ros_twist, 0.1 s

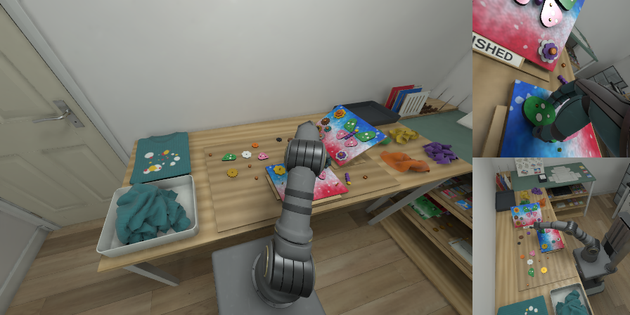R 415 -375 42, 0 0 -100, -55 -83 0, 43, tips 12 9 105, 18 65 105, 3 65 105. Base. Camera 18 138 622, 67 -17 -72, -25 -97 0

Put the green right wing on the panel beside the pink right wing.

twist: {linear: {x: 0.000, y: 0.000, z: 0.020}, angular: {x: 0.00, y: 0.00, z: 0.00}}
gripper: {position: 0.044}
thumb: {thumb_x: 0.000, thumb_y: 0.000, thumb_z: 0.000}
index: {index_x: 0.000, index_y: 0.000, index_z: 0.000}
middle: {middle_x: 0.000, middle_y: 0.000, middle_z: 0.000}
cmd_vel: {linear: {x: 0.000, y: 0.000}, angular: {z: 0.00}}
